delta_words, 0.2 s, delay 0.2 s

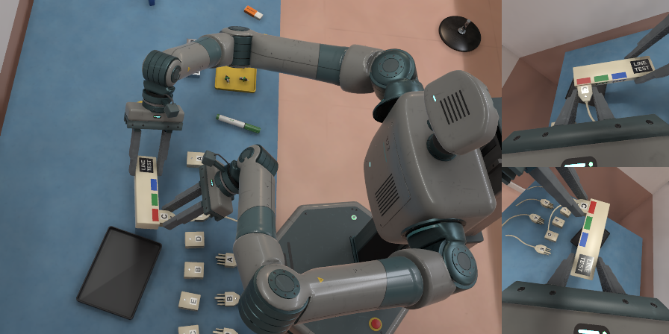R -86 1342 613, -12 79 -61, -95 -27 -16, 55. L -23 1319 486, -71 67 -24, -11 23 97, 34. Camera 1549, 11 90 42, 99 -13 0

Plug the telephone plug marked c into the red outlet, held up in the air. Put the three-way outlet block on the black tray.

R right 6 down 1 near 1 ccw 4 close 13 L left 4 up 1 ccw 1 tipleft 1 close 34
